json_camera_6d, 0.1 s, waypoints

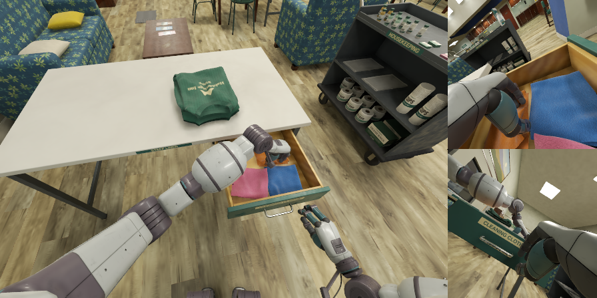R 309 259 682, -23 -22 95, -18 -95 -26, 16, tips 21 40 153, 30 76 154, 6 76 155. L 241 57 835, 4 56 83, -89 40 -22, 40, tips 21 -28 153, 30 -88 154, 6 -88 154. Base. Head 0 55. Camera 1425, 0 -57 -82
{"right": {"position": [0.309, 0.259, 0.682], "rotation": [-0.957, 0.234, -0.174, -0.183, -0.947, -0.264], "gripper": 0.016, "thumb": [0.021, 0.040, 0.153], "index": [0.030, 0.076, 0.154], "middle": [0.006, 0.076, 0.155]}, "left": {"position": [0.241, 0.057, 0.835], "rotation": [0.455, 0.729, -0.511, -0.890, 0.399, -0.222], "gripper": 0.040, "thumb": [0.021, -0.028, 0.153], "index": [0.030, -0.088, 0.154], "middle": [0.006, -0.088, 0.154]}, "base": [0.000, 0.000, 0.000], "head": [-0.001, 0.961]}

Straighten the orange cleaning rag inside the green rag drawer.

{"right": {"position": [0.309, 0.260, 0.683], "rotation": [-0.957, 0.234, -0.174, -0.183, -0.947, -0.264], "gripper": 0.016, "thumb": [0.021, 0.040, 0.153], "index": [0.030, 0.076, 0.154], "middle": [0.006, 0.076, 0.155]}, "left": {"position": [0.241, 0.059, 0.838], "rotation": [0.455, 0.730, -0.511, -0.890, 0.398, -0.224], "gripper": 0.040, "thumb": [0.021, -0.028, 0.153], "index": [0.030, -0.088, 0.154], "middle": [0.005, -0.089, 0.154]}, "base": [0.000, 0.000, 0.000], "head": [-0.001, 0.959]}
